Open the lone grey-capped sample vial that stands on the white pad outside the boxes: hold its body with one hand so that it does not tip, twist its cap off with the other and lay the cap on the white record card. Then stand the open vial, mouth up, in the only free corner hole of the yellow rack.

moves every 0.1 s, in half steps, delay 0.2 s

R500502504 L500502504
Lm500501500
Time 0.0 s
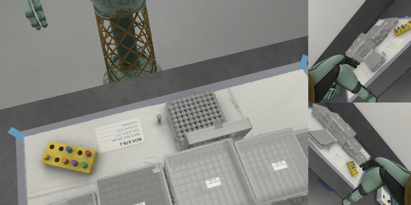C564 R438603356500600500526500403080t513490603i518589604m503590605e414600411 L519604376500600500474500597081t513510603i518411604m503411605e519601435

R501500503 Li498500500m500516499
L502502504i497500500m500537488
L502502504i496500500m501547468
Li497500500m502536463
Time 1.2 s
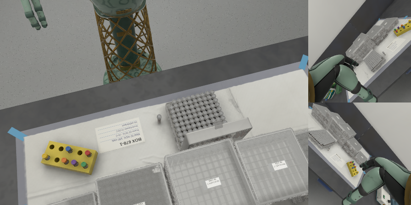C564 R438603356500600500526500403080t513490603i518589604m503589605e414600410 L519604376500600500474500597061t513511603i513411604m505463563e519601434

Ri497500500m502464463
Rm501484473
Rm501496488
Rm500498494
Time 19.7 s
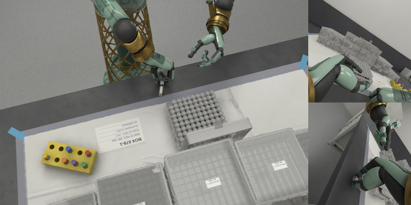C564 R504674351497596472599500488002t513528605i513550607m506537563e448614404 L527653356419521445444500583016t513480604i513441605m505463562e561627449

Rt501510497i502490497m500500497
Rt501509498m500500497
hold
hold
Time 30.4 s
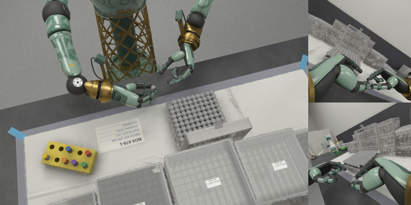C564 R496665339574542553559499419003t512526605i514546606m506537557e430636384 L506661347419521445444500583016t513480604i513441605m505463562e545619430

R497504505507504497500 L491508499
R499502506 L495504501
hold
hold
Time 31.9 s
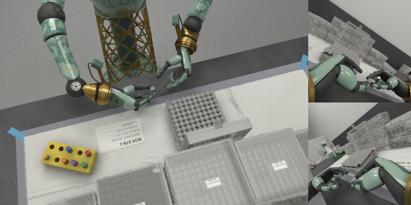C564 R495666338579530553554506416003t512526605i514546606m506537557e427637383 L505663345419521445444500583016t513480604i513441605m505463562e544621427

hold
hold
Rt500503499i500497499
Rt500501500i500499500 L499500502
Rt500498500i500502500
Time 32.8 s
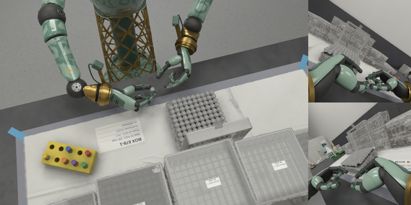C564 R496667338579530553554506416007t512524605i514549606m506537557e428638383 L505663345419521445444500583016t513480604i513441605m505463562e544621427

Rt500496500i499510499m500500502
Rt501499500i500505499m500500502
Ri500501500m499500503
hold
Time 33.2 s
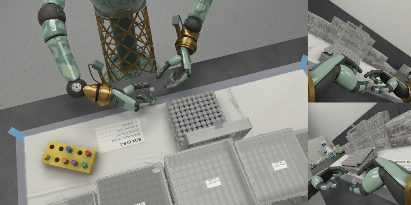C564 R496667338579530553554506416019t512517605i513561605m506537559e428638383 L505663345419521445444500583016t513480604i513441605m505463562e544621427

hold
Rm500500501
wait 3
R498502508498500499500 L495500501
R498506508 L491502499
R498510508497504498500 L487504495
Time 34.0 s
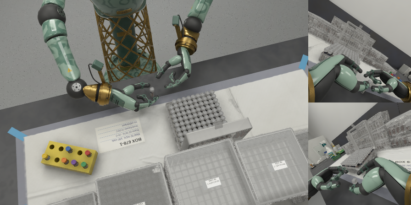C564 R496667338579530553554506416019t513517605i513561606m505537562e428638383 L505663345419521445444500583016t513480604i513441605m505463562e544621427

R498514511494506499500 L482506491
R498514511492504498500 L478508489
R498512508495504497500 L477508488
R499508509 L480506490
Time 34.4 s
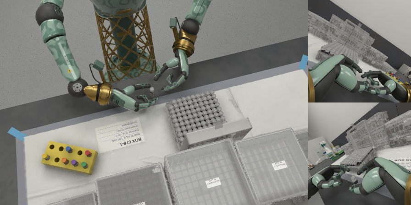C564 R496669339581531550552503415019t513517605i513561606m505537562e426637383 L502664344419521445444500583016t513480604i513441605m505463562e542622425

L485504493
L490504497
hold
hold
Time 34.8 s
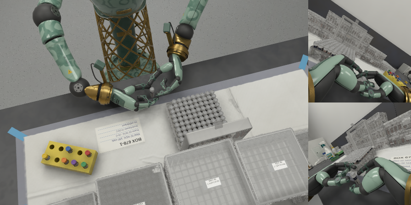C564 R496671340582531548551500414019t513517605i513561606m505537562e425637383 L498665341419521445444500583016t513480604i513441605m505463562e539623421

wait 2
R498500503
hold
R500500504
hold
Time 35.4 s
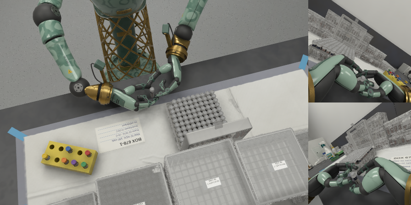C564 R496671340582531548551500414019t513517605i513561606m505537562e425637383 L498666341419521445444500583016t513480604i513441605m505463562e538623421

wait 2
R497498505 L508490510
R497498505498502499500 L517480515
L520470517504504493500
L521462515508510486500
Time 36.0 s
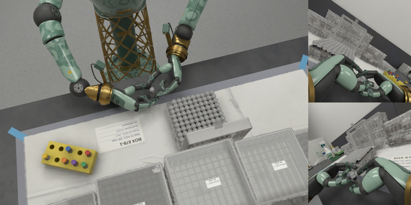C564 R496671339582531548551500414019t513517605i513561606m505537562e425637383 L498665341419521445444500583016t513480604i513441605m505463562e539622422

R497500505 L521460512512514479500
L518460509513516478500
L514468508511514481500
L512476507508508486500
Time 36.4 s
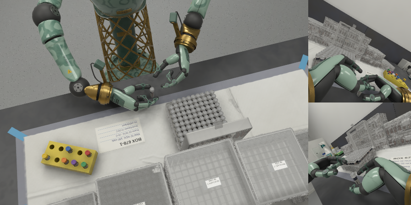C564 R496671340582531548550499413019t513517605i513561606m505537562e424637383 L503658344418531452449500586016t513480604i513441605m505463562e543617429

L506486506505504491500
hold
hold
hold
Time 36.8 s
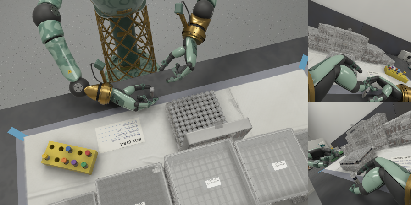C564 R496671339582531547550499413019t513517605i513561606m505537562e424637383 L506653345419543460456499590016t513480604i513441605m505463562e547618434

hold
hold
L495502504
L494502506
hold
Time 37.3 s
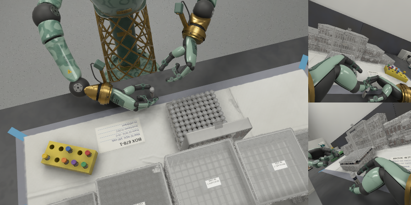C564 R496671340582531547550499413019t513517605i513561606m505537562e424637383 L506653345419544460456499590016t513480604i513441605m505463562e547618434

hold
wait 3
L495502504501500498500
L494506506503502499500
L493508508504502498500
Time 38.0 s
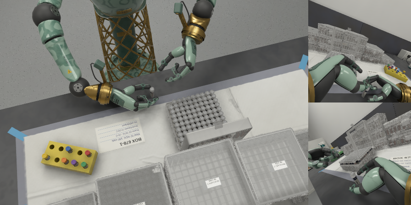C564 R496671339582531547550499413019t513517605i513561606m505537562e424637383 L506653345419544460456499590016t513480604i513441605m505463562e547617434

L496508507504500498500
L496508507505500496500
L496510507506500494500
L500512504506498494500e501506491
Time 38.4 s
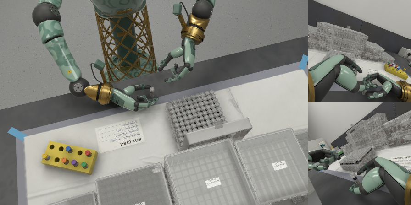C564 R496671339582531547550499413019t513517605i513561606m505537562e424637383 L505654346419546462456498590016t513480604i513441605m505463562e547617433

L502512504505496496500e505512491
L504510500503494495500
L507506500501492494500
L507504500499492495500e496502491
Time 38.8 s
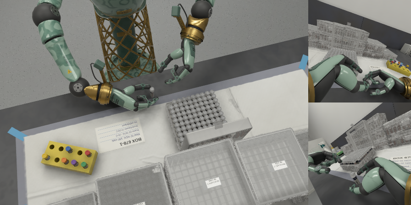C564 R495671340582531547550499413019t513517605i513561606m505537562e424637383 L506657346421550464456495590016t513480604i513441605m505463562e546617433

L504502498495492497500e493500491
L503498495493492496500
L503492495492494498500e492500490
L503490495491494499500e489498491
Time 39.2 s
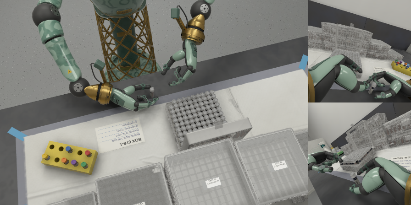C564 R496671340582531547550499413019t513517605i513561606m505537562e424637383 L508658344426553459450497587016t513480604i513441605m505463562e547618433

L500490496493496500500e492500490
L500488496493498500500e493502491
L499488497493498500500e496504491
L497492501495500501500e498504492
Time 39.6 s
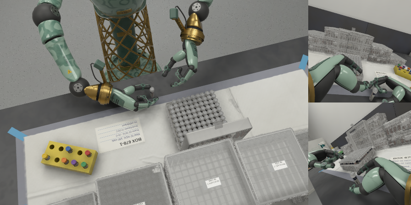C564 R496671340582531547550499413019t513517605i513561606m505537562e424637383 L509655342428551453447503584016t513480604i513441605m505463562e546617432

L497494501496500502500
hold
hold
hold
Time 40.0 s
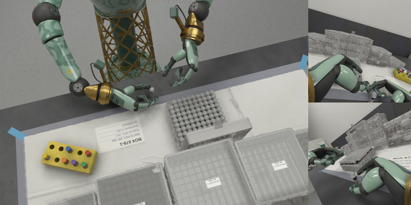C564 R496671340582531547550499413019t513517605i513561606m505537562e424637383 L509654342428548451446506584016t513480604i513441605m505463562e545617432

L498500503
hold
L494504506498496503500
L490510513495488509500
L484516516492482514500
L480520518490476517500
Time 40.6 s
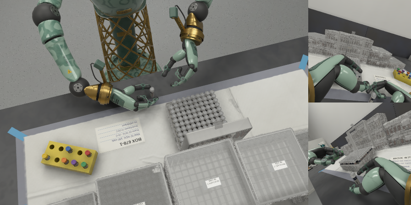C564 R496671340582531547550499413019t513517605i513561606m505537562e424637383 L508654342428547449445506583016t513480604i513441605m505463562e546617432

L476522521489474519500
L476524521489474519500
L477526514490476517500
L476526504492480514500
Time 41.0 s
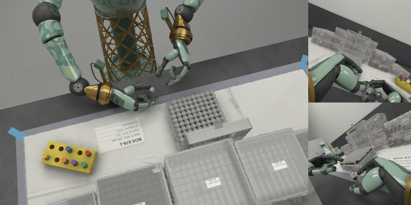C564 R496671340582531547550499413019t513517605i513561606m505537562e424637383 L505658345433534434431504572016t513480604i513441605m505463562e548622430

L476526493494486510500
L479524485494492506500
L483520485
L489512491
